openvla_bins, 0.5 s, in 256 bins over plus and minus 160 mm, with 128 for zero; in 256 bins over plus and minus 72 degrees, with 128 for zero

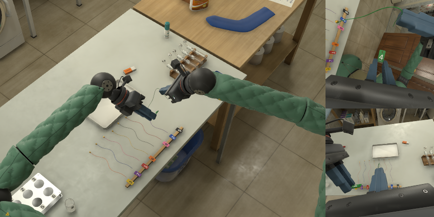R 3 -63 1560, -61 12 79, 51 -71 50, 0. L -42 28 1532, 76 51 41, 57 -20 -80, 14. Camera 1559, 3 -60 -80

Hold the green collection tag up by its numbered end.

102 147 106 129 126 127 0 128 128 128 128 129 128 0
